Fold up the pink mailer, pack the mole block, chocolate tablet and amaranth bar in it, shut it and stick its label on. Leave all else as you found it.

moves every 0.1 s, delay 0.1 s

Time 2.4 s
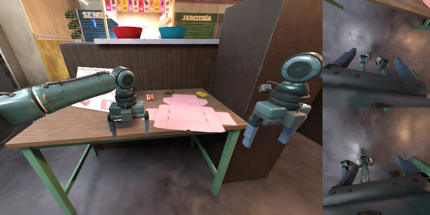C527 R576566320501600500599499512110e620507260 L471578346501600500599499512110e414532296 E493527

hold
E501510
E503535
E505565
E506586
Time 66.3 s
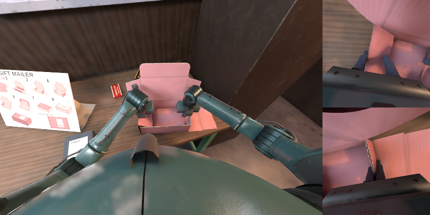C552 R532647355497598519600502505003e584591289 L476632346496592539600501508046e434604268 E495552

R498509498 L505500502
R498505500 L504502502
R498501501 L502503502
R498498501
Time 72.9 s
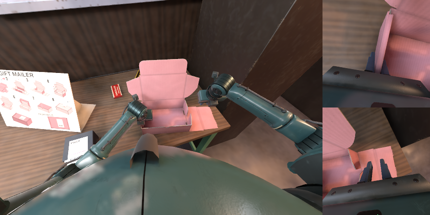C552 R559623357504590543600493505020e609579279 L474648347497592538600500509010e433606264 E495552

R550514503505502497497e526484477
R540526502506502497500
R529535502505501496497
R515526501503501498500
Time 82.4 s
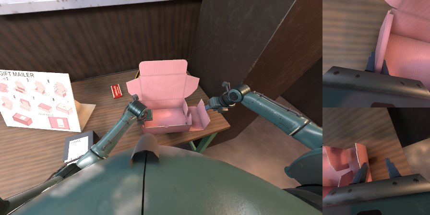C551 R565638358480592533598517513053e612578275 L474649347497592538600500509009e433606265 E495552

R488499501
R479488501
R471480501
R472479501
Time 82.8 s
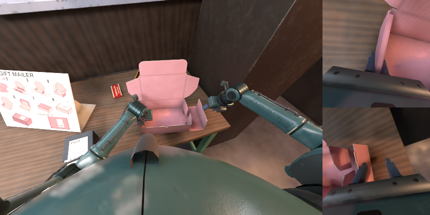C552 R560634357481593532598516513053e610579277 L474649347497592538600500509009e433606264 E495552

R469482501500500500500
R466486500500501499500
R465491500500501498500
R464496499500501497500e481507517
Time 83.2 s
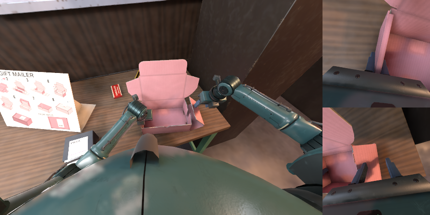C551 R548627356482593533598514513053e605581282 L474649347497592538600500509009e433606264 E495552

R464501499500501497500
R466506498500501496500
R476512495501502495500
R484516491502502493492
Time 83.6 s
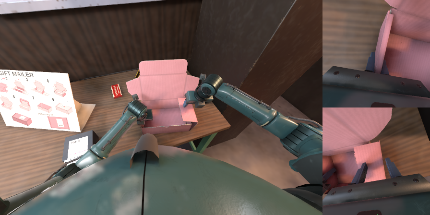C552 R534626355488593534599509511053e596584288 L474648347497592538600500509009e433606265 E495552

R490519492503502493500
R491519497504502495486
R496518500
R501515501500500499481
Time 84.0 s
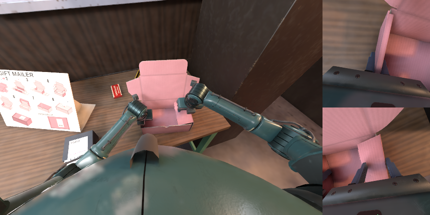C551 R529633352497592539600500508047e592588287 L474648347497592538600500509009e433606265 E495552

R504514502
R501514501499499501490
R503516501499500500490
R502514501499499501490
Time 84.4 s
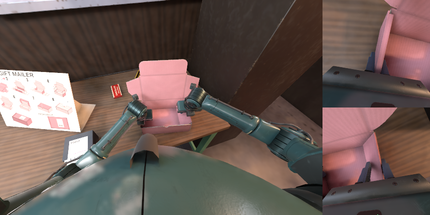C551 R531636352498592540600499507026e593589286 L473648347497592538600500509009e433606265 E495552

R504515501499500500490
R506518501499500500490
R505517501498500500490
R503514501498499499492
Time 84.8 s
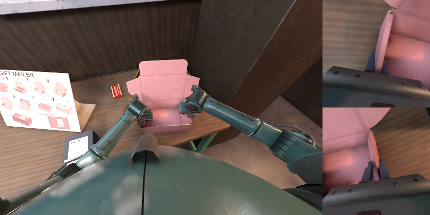C551 R533638353497591541600500507014e594589285 L474648347497592538600500509009e433606265 E495552

R502512501498499499493
R501511501498500500494
R500511501498500500495
R500510501498500499495
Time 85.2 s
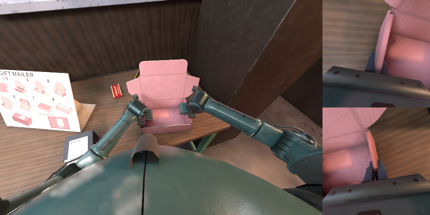C551 R534639353496591540600501507009e594589284 L474648347497592538600500509009e433606265 E495552

R500510500498500499495
hold
hold
hold
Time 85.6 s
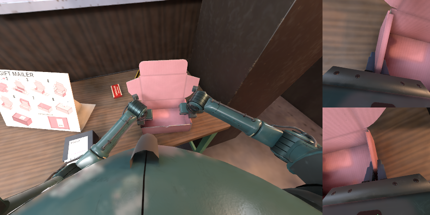C551 R534639353497591540600500507008e594589284 L474648347497592538600500509009e433606265 E495552

hold
hold
hold
hold
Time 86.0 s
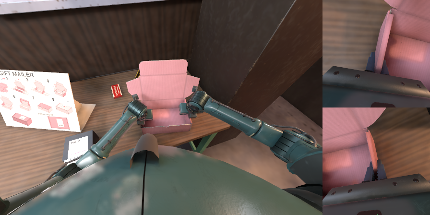C551 R534639353497591540600500507008e594589284 L474648347497592538600500509009e433606265 E495552

R499517500498500500507 L500518499501501500517
R499524500 L500514499
R500526500498499499507 L500508499
R500525499 L500499500502500501540
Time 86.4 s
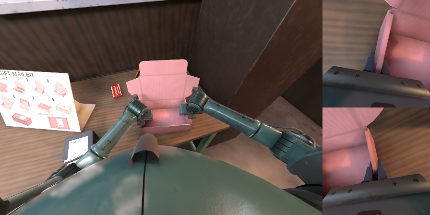C551 R534642353497592540600501507009e593590284 L474648347498593537600499508022e433606265 E495552

R499522499 L499482500503500501536e495498501
R500519499 L500465500e494495505
R500519498 L500458499503503502500
R500520498 L502463498503507504500
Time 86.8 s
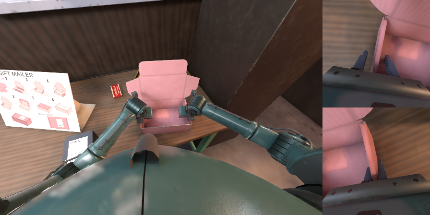C552 R534646353497592539600500508009e593591283 L474638346497592539600500507057e431605266 E495552

R500519499 L502470498504511506500
R500518499501500500500 L502476499505513508500
L502478501505515509500
L503479502505515508500
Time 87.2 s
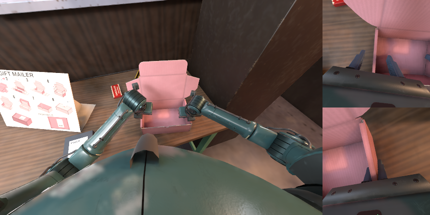C552 R534647353497593538600500508010e592591283 L475625344495589546599510491062e428603269 E495552

L505479503506515508500
L506479504506515508500
L506479505505515508500
L507479506505515508500
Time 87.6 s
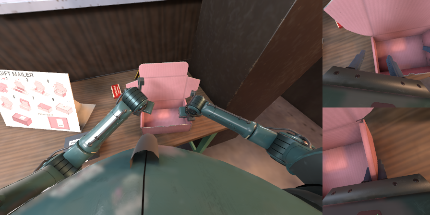C552 R534647353497593538600500508009e592591283 L477616345496584555593523471062e425599273 E495552

L508480507505515508500
L509481507505515508500
L509480508506515508500
L509480509506515509500
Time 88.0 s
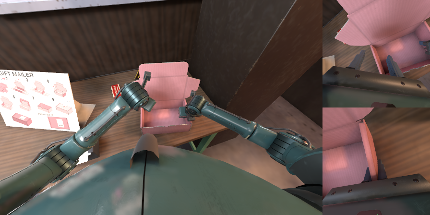C552 R534647353497593538600500508009e592591283 L480606347499579562581537454062e423595278 E495552

L509481509505514508500
L510482509505515508500
L510481509506515508500
L510481509506515508500
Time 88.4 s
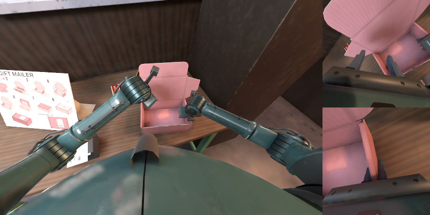C552 R534647353497593538600500508009e592591283 L484598350504573568564550442062e421590283 E495552

L510481509505515508500
L509481510505515508500
L509481510505515508500
L509481510506515508500
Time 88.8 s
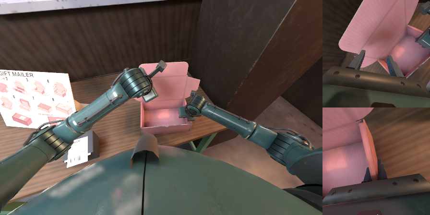C552 R534647353497593538600500508009e592591283 L488589353511568572544562435062e420584288 E495552

L509481510506515508500
L510482511505515508500
L510482512505515509500
L510483514505514508500
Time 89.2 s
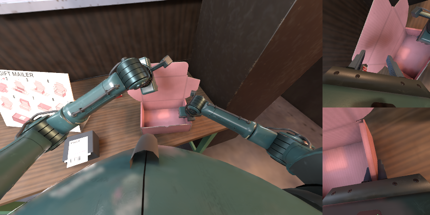C552 R534647353497593538600500508009e592591283 L492580356519564575521572433062e418578293 E495552

L511482521504512506500
L511483527503508504500
L508490520
L503498509
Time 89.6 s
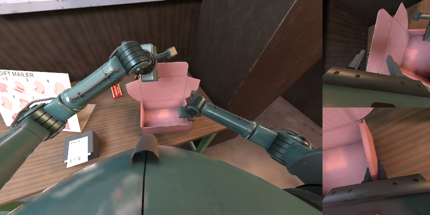C552 R534647353497593538600500508009e592591283 L496573364525561575505577436062e420571297 E495552

hold
L500501502500500500500
R500517499502500500490 L500502504
R500518499 L503509511
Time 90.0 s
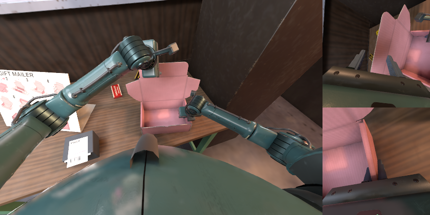C552 R534647353497593538600500508009e592591283 L497572365525561575505577436062e421571297 E495552

R500519499 L506516519
L508520523
L507518522501500500460
L504513516506500501460
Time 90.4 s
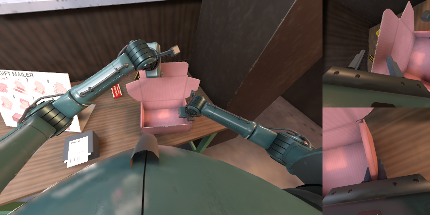C552 R534647353497593538600500508009e592591283 L500579373525561576505577437058e424572298 E495552

L501508509511500501460
L500507506515500501460
L499510506518499501460
L499520506518500502500
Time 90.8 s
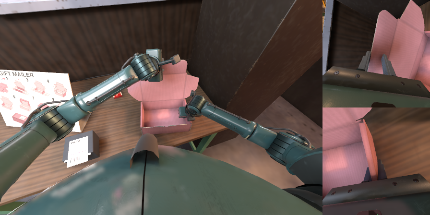C551 R534647353497593538600500508009e592591284 L500580376524543587505589455025e423577295 E495552

L499528507518500502500e496521484
L499530509518500502500
L499526511519500502500
L499524513520500502500
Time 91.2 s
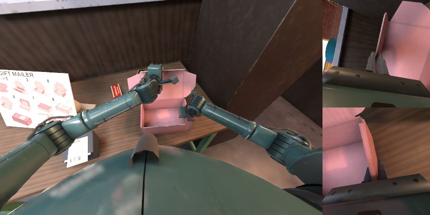C552 R534647353497593538600500508009e592591284 L500590378523520595503598479007e423586287 E495552

L499520512519500502500
L500512508512500502500
L500504505
hold
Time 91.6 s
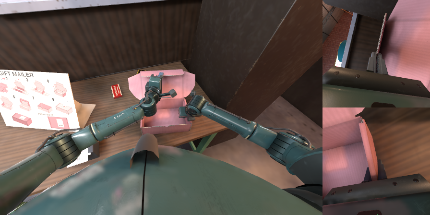C552 R534647353497593538600501508009e592591283 L500596380523504597501600495005e426592283 E495552

L499499504501500500539
L499497499
L500497492
L501497485499499501500
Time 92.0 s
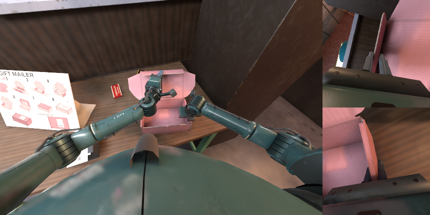C552 R534647353497593538600500508009e592591284 L500594378524503597501600497027e425592282 E495552

L501494479496499500500
L503488470491499499500
L503485460487500499500e488498498
L504486454485500499500e491498498
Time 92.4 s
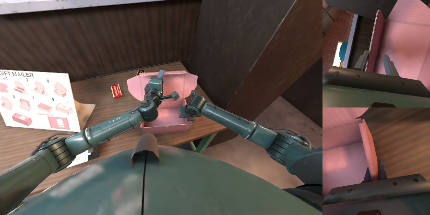C552 R534647353497593538600500508009e592591284 L501589365523513597502599486044e421593280 E495552

L504489453485500499500e497501498
L505494457486500499500
L504500465488500499500
L503502481
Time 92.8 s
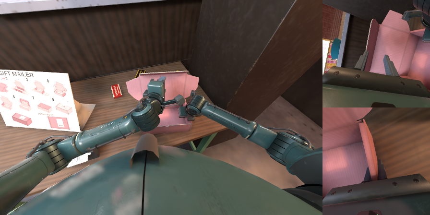C552 R534647353497593538600500508009e592591284 L502585346523530592503595468044e420594279 E495552

L502501495497500500500
hold
L500501502
R500519499501500500517 L499500503
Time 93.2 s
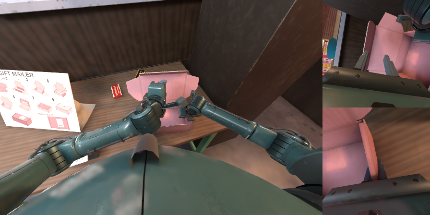C552 R534647353497593538600500508009e592591283 L502585344523532592503594466044e421594279 E495552

R500516499 L495491507497495496500
R500512499 L491481513495490491500
R500507500 L489475514494488489500
R501501501 L488474514494488489500
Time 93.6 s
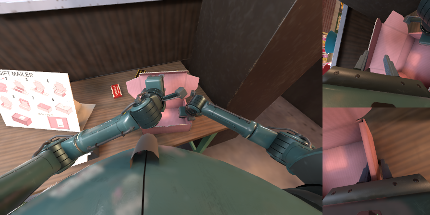C552 R533647352496593536600501508026e592591283 L499578348516536592516591462044e425593281 E495552

R500485501e506494501 L488473514494488489500
R500467501 L488474513495488489500
R500455502 L488473512495488489500
R501455503 L488474512494488489500
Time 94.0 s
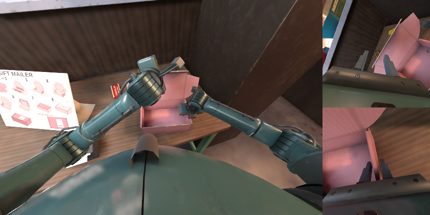C552 R533635352497592538600500508026e595587285 L494567353507541591538583459044e433590285 E495552

R505456507502499500500 L488474513494488490500
R510455512503498500500 L488475513495489490539
R514456515503498500500 L492483509497492493500
R516457517503498500500 L496492504498495496500
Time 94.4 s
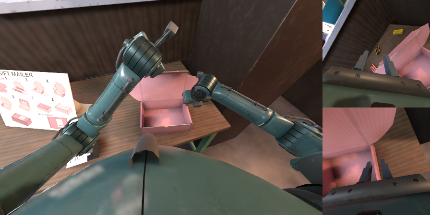C552 R537617355496591542599500510026e598581288 L489557357500548588554574460053e441585291 E495552

R516456518503497500500
R517456518503497500500e510478509 L499499500
R516456518504497500500
R517457518504497500540
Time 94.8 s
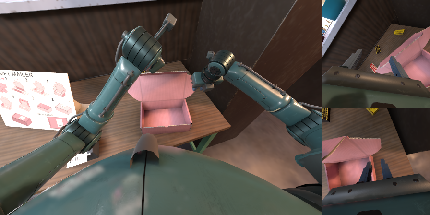C552 R544598363494589546599499514026e602573292 L489556358499548588556573461083e441585291 E495552

R516456518503497500540
R516460517503497500540
R509475510502498500537
R504491504
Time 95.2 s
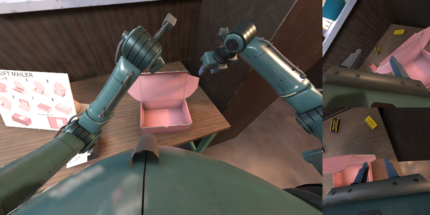C552 R550582369492587549598498518055e604566294 L489556358499548588556573461083e441585291 E495552

hold
hold
hold
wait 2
R500500499
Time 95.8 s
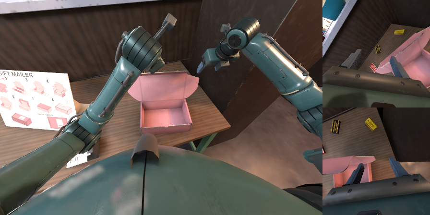C552 R550582369492587549598498518074e604566295 L489556358499548588556573461083e441585291 E495552

R500499498
R500499498 L499500499
hold
hold
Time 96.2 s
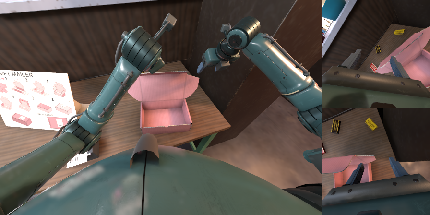C552 R550582368492587549598498518074e604566294 L489556357499548588556573461083e441585291 E495552

hold
B502500503
B513499514
B529499530
B544498545
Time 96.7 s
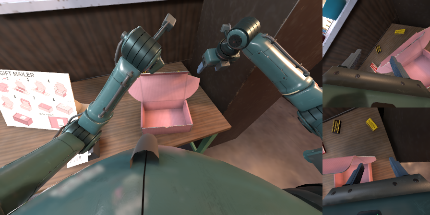C551 R550581369492586550598498518074e603566299 L489556358499548588556573461083e440585293 E495552

B553498554
B554498555
B548499549
B536499537
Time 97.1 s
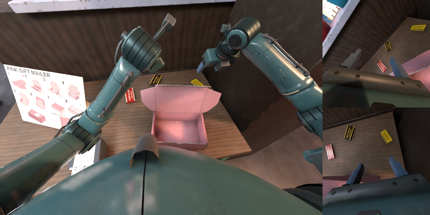C552 R550582368492587549598498518074e602566298 L489557357499548588556573461083e440585292 E495552

B519499521
hold
hold
hold
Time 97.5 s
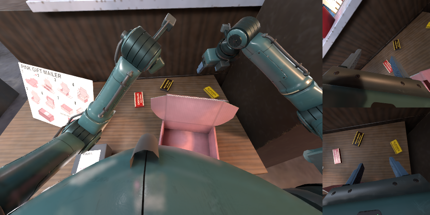C552 R550582368493587549598498518074e604566294 L489556357499548588556573461083e441585291 E495552

hold
hold
hold
L500502502500499499500
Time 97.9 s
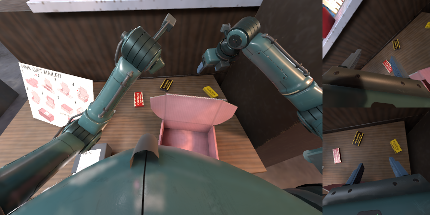C552 R550582368492587549598498518074e604566294 L489556357499548588556573461083e441585291 E495552

L500513517498495495500
L500525532495490491500
L500532539494488489500
L498534538494487488500
